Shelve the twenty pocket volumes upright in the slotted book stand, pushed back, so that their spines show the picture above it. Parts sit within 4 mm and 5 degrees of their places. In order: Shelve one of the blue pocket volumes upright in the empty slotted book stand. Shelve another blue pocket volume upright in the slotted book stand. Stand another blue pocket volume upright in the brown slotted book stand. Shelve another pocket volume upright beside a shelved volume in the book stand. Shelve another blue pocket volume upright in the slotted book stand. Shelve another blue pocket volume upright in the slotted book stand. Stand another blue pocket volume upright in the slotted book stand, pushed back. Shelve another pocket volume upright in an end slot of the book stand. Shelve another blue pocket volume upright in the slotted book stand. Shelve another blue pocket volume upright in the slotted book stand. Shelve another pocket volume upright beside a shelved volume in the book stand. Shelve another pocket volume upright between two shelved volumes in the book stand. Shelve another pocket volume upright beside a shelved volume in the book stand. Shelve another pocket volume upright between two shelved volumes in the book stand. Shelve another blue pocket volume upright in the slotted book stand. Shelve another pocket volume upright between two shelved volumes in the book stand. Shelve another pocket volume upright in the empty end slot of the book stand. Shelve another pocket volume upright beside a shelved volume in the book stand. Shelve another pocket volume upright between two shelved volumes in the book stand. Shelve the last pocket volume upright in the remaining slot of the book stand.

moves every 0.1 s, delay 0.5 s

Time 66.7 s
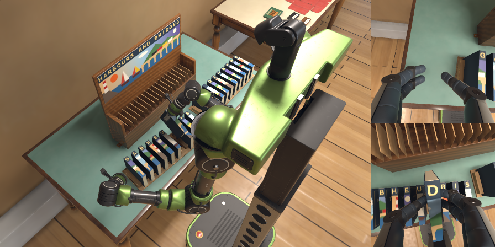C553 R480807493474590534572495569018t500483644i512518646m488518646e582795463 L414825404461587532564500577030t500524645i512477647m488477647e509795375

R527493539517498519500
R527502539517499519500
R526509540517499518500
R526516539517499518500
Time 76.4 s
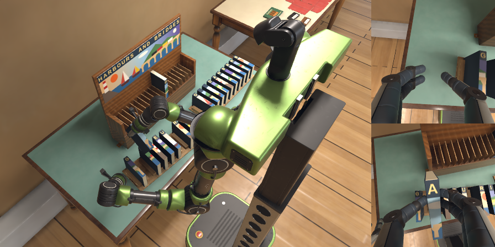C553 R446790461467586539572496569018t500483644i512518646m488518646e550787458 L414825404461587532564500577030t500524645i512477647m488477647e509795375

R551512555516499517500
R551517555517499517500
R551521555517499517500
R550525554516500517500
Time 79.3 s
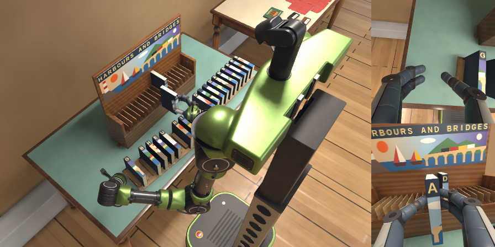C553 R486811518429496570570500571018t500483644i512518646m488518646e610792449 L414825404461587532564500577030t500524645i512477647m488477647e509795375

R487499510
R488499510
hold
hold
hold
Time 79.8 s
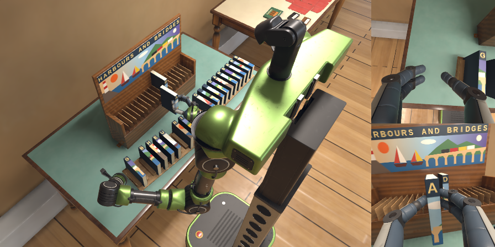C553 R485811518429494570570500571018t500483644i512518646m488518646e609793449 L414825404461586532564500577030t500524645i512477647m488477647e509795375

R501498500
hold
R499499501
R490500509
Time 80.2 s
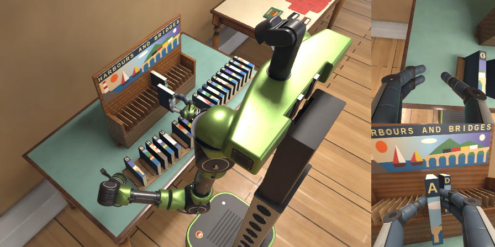C553 R481811521429493570570500571018t500483644i512518646m488518646e605793451 L414826405461587532564500577030t500524645i512477647m488477647e509795375

R478501518
R466502528
R458503534
R457503535
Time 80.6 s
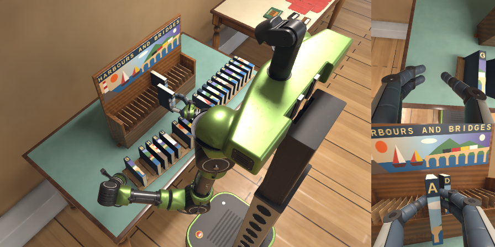C553 R481811521429493570570500571018t500483644i512518646m488518646e605793451 L414825404461587532564500577030t500524645i512477647m488477647e509795375

R461503531t500515494i500486495m500486495
R472502523t500505499i500495499m500495499
R483501514t500499500i500501500m500501500
Rt500498500i500502500m500502500
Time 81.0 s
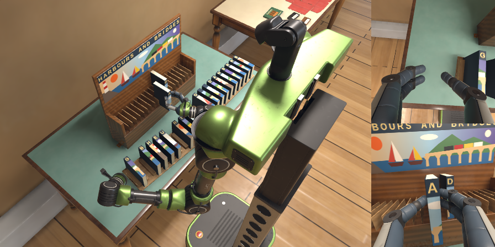C553 R472812528429493570570500571018t500483644i512518646m488518646e595795457 L414825404461587532564500577030t500524645i512477647m488477647e509795375

R499500501t500497500i500503500m500503500
R506500496
R513501490
R517501487497500497500
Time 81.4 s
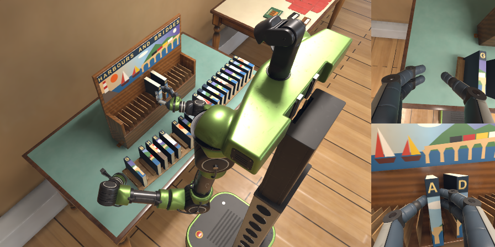C553 R462813537429493570570500571020t500482645i512519647m488519646e584795464 L414825405461587532564500577030t500524645i512477647m488477647e509795375

R518501484495500494500t500498500i500501499m500501500
R516501477491501490500
R512503468488501487500t500498501i500501500
R505504459487501486500
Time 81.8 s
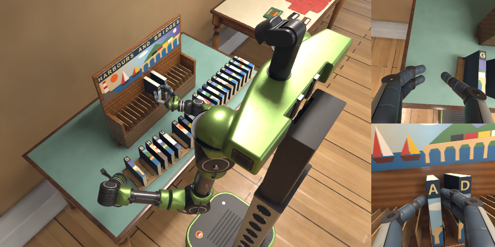C553 R462814536429493570570500571026t500479645i512522647m488522646e584795464 L414825404461587532564500577030t500524645i512477647m488477647e509795375

R498503453487502486500
R491503448487502487500
R487503446487502487500
R485504445487501487500
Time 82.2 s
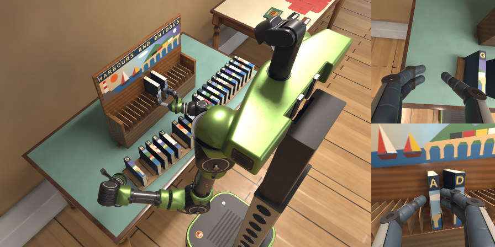C553 R467815529429505570570499571028t500477645i512522646m488522646e592795459 L414825404461586532564500577030t500524645i512477647m488477647e509795375

R482505442486501486500
R479507438485502485500
R476509435485502483500
R474509434484503483500
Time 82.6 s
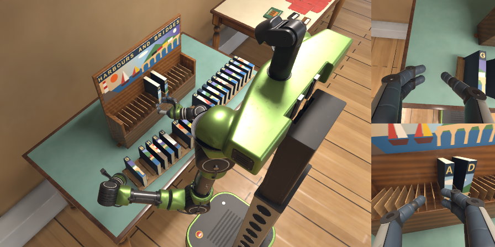C553 R465817514432526569571498571029t500476646i512523647m488522646e596795458 L414825404461587532564500577030t500524645i512477647m488477647e509795375

R472510434484502482500
R470510434483502482500
R468510435483502482500
R466511436483502482500
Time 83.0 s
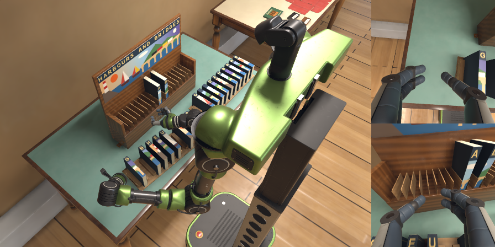C553 R458820494439546564571497570029t500476646i512523647m488522646e590795461 L414825404461587532564500577030t500524645i512477647m488477647e509795375

R465511437484501482500
R464511438484501483500
R465511443483501483500
R468510449483501483500
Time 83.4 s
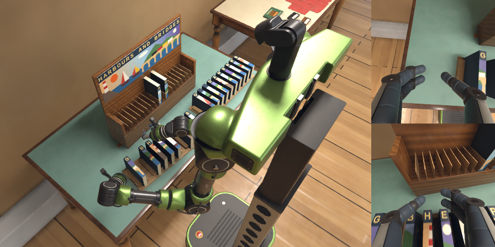C553 R448824473451568555572496569029t500476646i512523647m488522646e574794460 L414825404461587532564500577030t500524645i512477647m488477647e509795375

R475510461483501482500
R484509474483501483500
R492509486485501485500
R497508495488501488500
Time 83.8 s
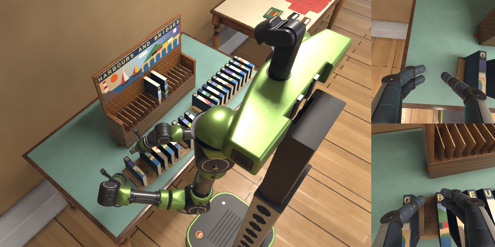C553 R437829454467584543573494569029t500476646i512523647m488522646e553788455 L414826404461587532564500577030t500524645i512477647m488477647e509795375

R500505498492500492500
R501502500
hold
hold
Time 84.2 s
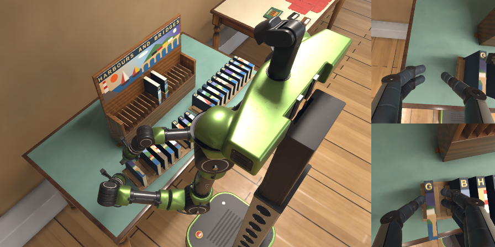C553 R430832443484595527572492569029t500476646i512523647m488522646e538780453 L414826404461587532564500577030t500524645i512477647m488477647e509795375

hold
hold
hold
hold
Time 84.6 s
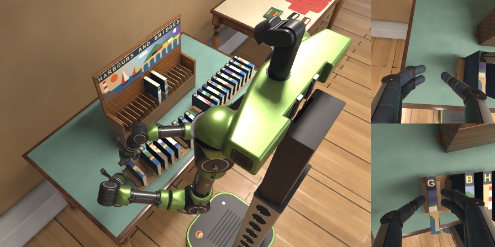C553 R430834443491597521572492569029t500476646i512523647m488522646e534777454 L414825404461587532564500577030t500524645i512477647m488477647e509795375

R502500501
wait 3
R499510502495501495500
R496520504490501490500
R496526505487501487500
R497525504486502487500t500505500i500495500m500496500
R500519502m500495500
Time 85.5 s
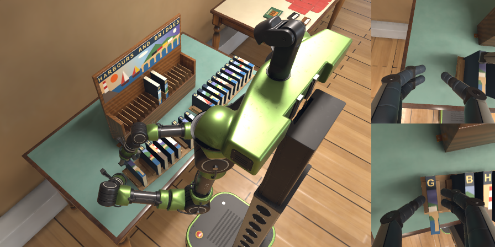C553 R430834443491597521572492569029t500476646i512523647m488522646e534777454 L414825404461587532564500577030t500524645i512477647m488477647e509795375

R501511501494501495500t500505500i500494500
R503505500t500505500i500494500m500495500
Rt500505498i500496499m500497499
R502500500t500514494i500490496m500490496
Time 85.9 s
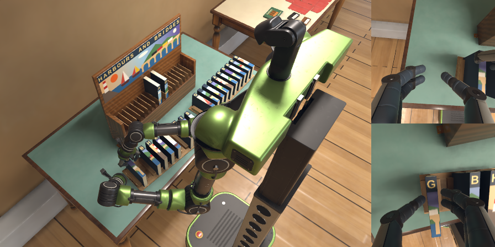C553 R429840443501599511571491569029t500476646i512523647m488522646e525770456 L414825404461586532564500577030t500524645i512477647m488477647e509795375

R502497500500500501500t500521490i500484493m500484494
R502483500502500502500t500521490i500483493m500484494
R502465500504500504500t500521490m500483493
R502446500506499507500i500482492
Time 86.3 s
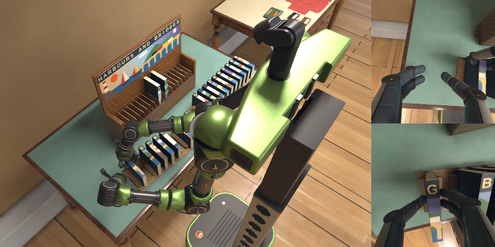C553 R429844444507600504572492569021t500481646i512518647m488519647e522767458 L414825404461586532564500577030t500524645i512477647m488477647e509795375

R503432500508499510500i500482493
R506425502510499511500
R511424507511500512500
R520431519511500512500
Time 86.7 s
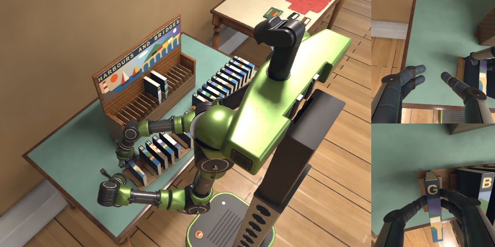C553 R429843444506600505572492569018t500483645i512518647m488518646e524769457 L414826404461587532564500577030t500524645i512477647m488477647e509795375

R529440532511500512500
R539452544512499511500
R545463552512499511500
R548471556512500511500
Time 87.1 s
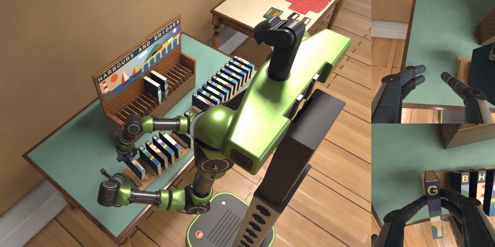C553 R429822444495599514572494569018t500483644i512518646m488518646e531775456 L414825404461586532564500577030t500524645i512477647m488477647e509795375

R549476557512500511500
R550480558512500512500
R550483558512499512500
R550486558512499512500
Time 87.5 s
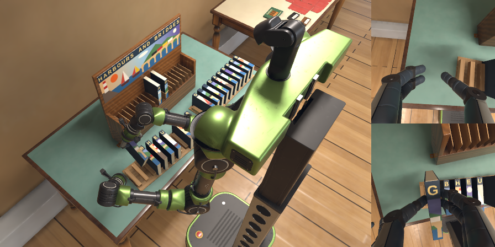C553 R437804454482595526572495569018t500483644i512518646m488518646e543783458 L414826404461587532564500577030t500524645i512477647m488477647e509795375

R550488557511499512500
R550490557511500512500
R551492556512500512500
R551494556512500511500
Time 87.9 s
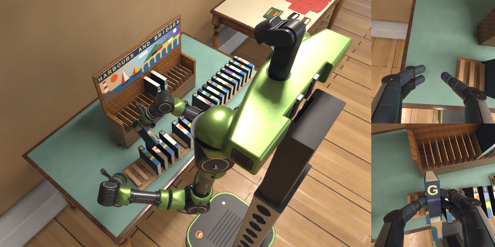C553 R452797472470588537572496569018t500483644i512518646m488518646e559790462 L414825404461586532564500577030t500524645i512477647m488477647e509795375

R551497556512500512500
R550499556512500512500
R550501555512500512500
R551502555512500512500
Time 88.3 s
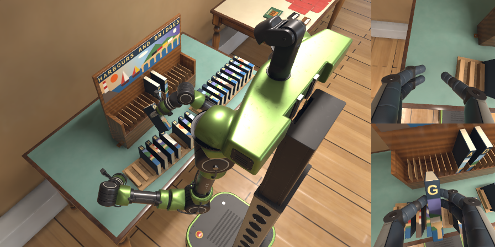C553 R467793490458578546572497569018t500483644i512518646m488518646e578795463 L414825404461586532564500577030t500524645i512477647m488477647e509795375

R551504555512500512500
R551506555512500512500
R551508556512500512500
R550510556512500513500
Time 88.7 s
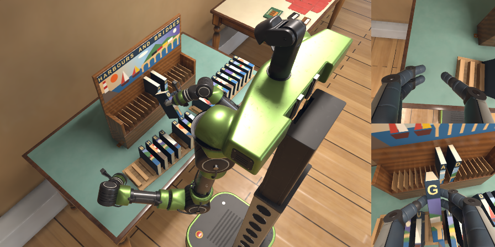C553 R482792508449566555572498570018t500483644i512518646m488518646e596795458 L414825404461586532564500577030t500524645i512477647m488477647e509795375

R550511556512500513500
R550512556512500513500
R549514556512501512500
R546516552512501512500
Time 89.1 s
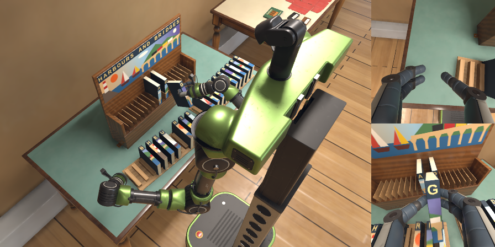C553 R498794526440552561571499570018t500483644i512518647m488518646e603793446 L414825404461586532564500577030t500524645i512477647m488477647e509795375

R541517546512500512500
R530518535512500513500
R518519524512500513500
R503520517512500512500t500520491i500481492m500482493
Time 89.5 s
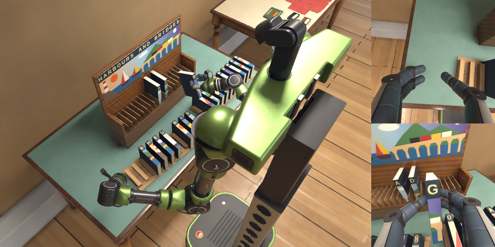C553 R513797544434535566571500571018t500483644i512518647m488518646e596793442 L414825404461586532564500577030t500524645i512477647m488477647e509795375

R493521514511500512500
R489520513510500510500
R489518510508500508500
R493512506
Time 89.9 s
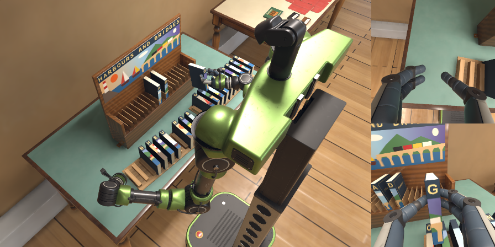C553 R525803558430517569570500571018t500483644i512518647m488518646e591794448 L414825405461587532564500577030t500524645i512477647m488477647e509795375

hold
R499501500
hold
hold
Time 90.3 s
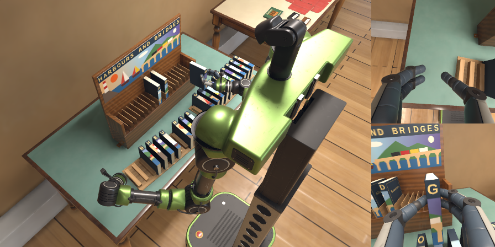C553 R523809563429500570570501571018t500483644i512518647m488518646e590795453 L414825404461587532564500577030t500524645i512477647m488477647e509795375

R501499500500500501500
hold
hold
R500499499
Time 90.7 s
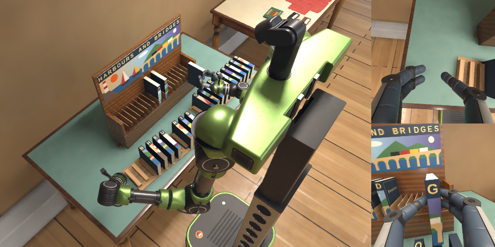C553 R522812564429496570570500571018t500483644i512518647m488518646e590795455 L414825405461587532564500577030t500524645i512477647m488477647e509795375

R497499499
R491499504
R486498509
R488498509
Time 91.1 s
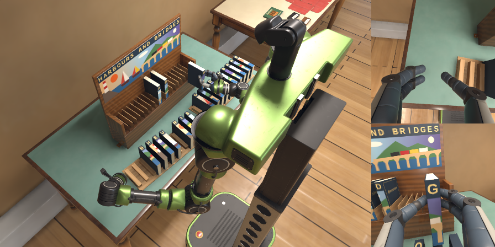C553 R522812564429496570570501571018t500483644i512518647m488518646e590795455 L414825405461587532564500577030t500524645i512477647m488477647e509795375

R492499506501500500500
R497499502
R500499500
hold
hold
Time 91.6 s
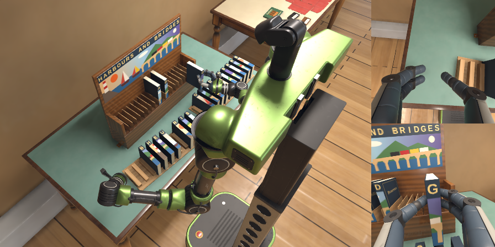C553 R519811566429496570570501571018t500483644i512518647m488518646e590795458 L414825404461586532564500577030t500524645i512477647m488477647e509795375

Rt500519492
hold
R501499499
hold
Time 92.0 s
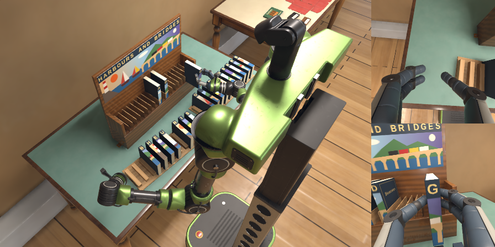C553 R517811567429496570570500571018t500483644i512518647m488518646e590795459 L414825405461587532564500577030t500524645i512477647m488477647e509795375

hold
R490500507 L504499504
R478501517 L509499510499500499500
R465502528 L516499522498501499500
R458503534 L523499533498501499500
R457504535500500500500 L529499541498501498500
R461504531t500515494i500485494m500487495 L532499546498501498500
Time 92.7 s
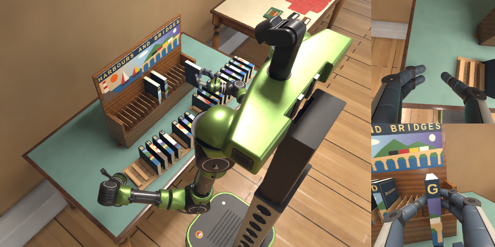C553 R517812567429496570570500571018t500483645i512518647m488518646e590795459 L414825405461586532564500577030t500524645i512477647m488477647e509795375

R472502522t500505498i500495498m500495498 L534499548497502498500
R482501513t500499500i500501500m500501500 L534499549
Rt500498500i500502500m500502500 L534499549498502499500
R498499501t500497500i500503500m500503500 L534500549498501498500
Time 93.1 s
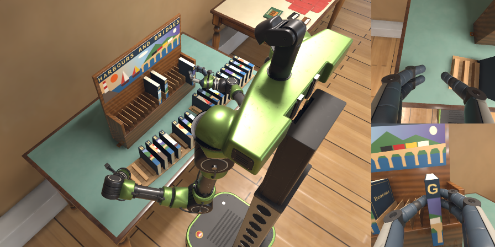C553 R505813577429496570570500571018t500483645i512518647m488518646e585795471 L420825414463588530564501577030t500524645i512477647m488477647e514795376

R506499495t500497500i500503500m500503500 L533500550498502498500
R513499490499500499500t500498500m500502500 L533499550498502498500
R518501486498500497500 L533499550498502498500
R520501483495500493500t500499501 L534499550498502498500
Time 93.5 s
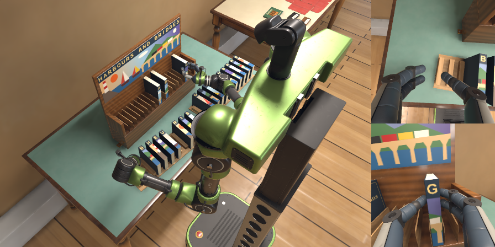C553 R497814583429496570570500571022t500481645i512520647m488520646e581793479 L431825429465589527565503576030t500524645i512477647m488477647e519795375

R525502481492500489500t500498501m500500501 L534499550
R529502481488500485500 L534499550498501499500
R533503483486499483500t500499500 L534499550498501498500
R535504486485499482500 L533499550498502498500
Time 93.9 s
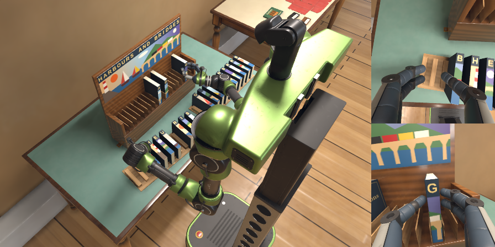C553 R500814581429497570570500571027t500478645i512522647m488522646e583794476 L441826445467591525567504575030t500524645i512477647m488477647e520795375

R535506489485499481500 L533499550498502498500
R534507491485500481500m500501500 L533500550498502498500
R532507494485500481500 L534499550498502498500
R530507495485500481500 L534499549498501498500
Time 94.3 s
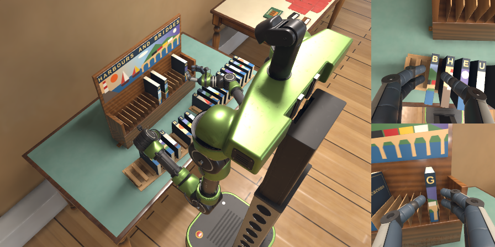C553 R508815575429515569570498572029t500476646i512523647m488522647e587795468 L452826461469592523567505574030t500524645i512477647m488477647e517795377

R528507498485500480500 L534499549498501498500
R526508499484500480500 L533499550498501498500
R524508501484500480500 L533499550498502498500
R521507502484500481500 L533499549498502498500
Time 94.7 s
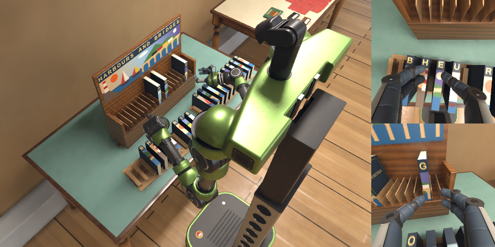C553 R519818572434540564568496573030t500476646i512523647m488523647e588795465 L462826477471593520569506572030t500524645i512477647m488477647e513795384

R518506504485500481500 L531499546498502498500
R515506504485499481500 L527499541498502498500
R511505502485499480500 L519499530498502498500
R508504500485499481500 L512499519498501498500
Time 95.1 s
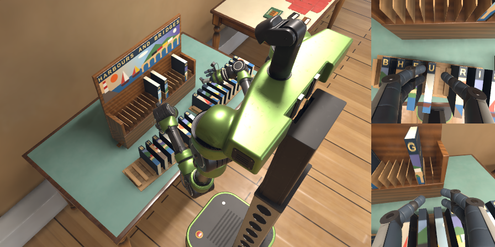C553 R527821572445563555567494574030t500476646i512523647m488523647e587795470 L473826493473595518570507571030t500524645i512477647m488477647e511793394

R504503499487500483500 L505499510498501499500
R502502499490500487500 L502499504498501499500
R501501499493500491500
hold
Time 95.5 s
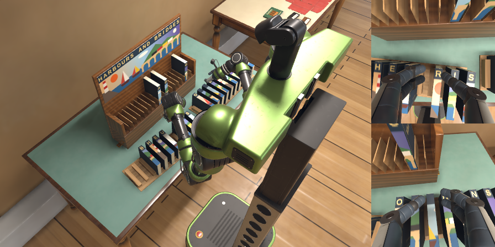C553 R533824573459581543565493575030t500476646i512523647m488523647e585793479 L482826507475596515571508570030t500524645i512477647m488477647e509790405

hold
R500499498
hold
hold
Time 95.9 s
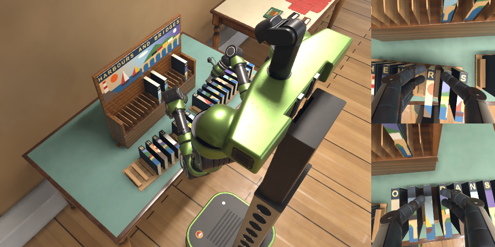C553 R534826573473591532564492576030t500476646i512523647m488523647e582792486 L483826509476596513572508569030t500524645i512477647m488477647e509788409

hold
hold
R499498498 L499499498
L499499497
hold
